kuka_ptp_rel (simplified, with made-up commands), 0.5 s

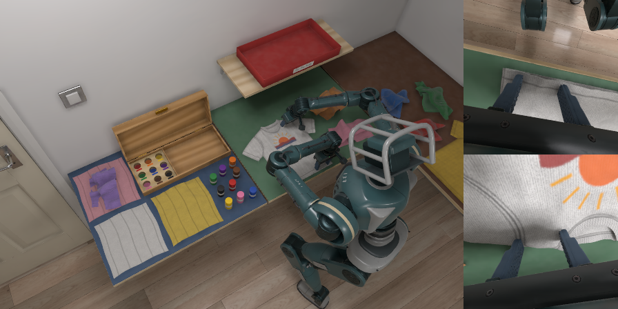R joints 84 37 -93 88 68 -75 67, 571 -192 20, 30 -6 -95, 22 98 1, 55. L joints 88 -8 -100 98 87 -82 93, 289 -122 15, 0 1 -100, 23 97 1, 55. Torso joints 260. Base. Camera -69 864 1570, 38 -39 -84, -70 -72 2

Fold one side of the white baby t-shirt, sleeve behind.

R: PTP_REL {A1 -0.37, A2 -0.26, A3 -0.10, A4 -0.29, A5 -0.35, A6 0.14, A7 0.56}
L: PTP_REL {A1 -0.25, A2 -0.05, A3 -0.27, A4 -0.19, A5 -0.23, A6 0.20, A7 -0.09}
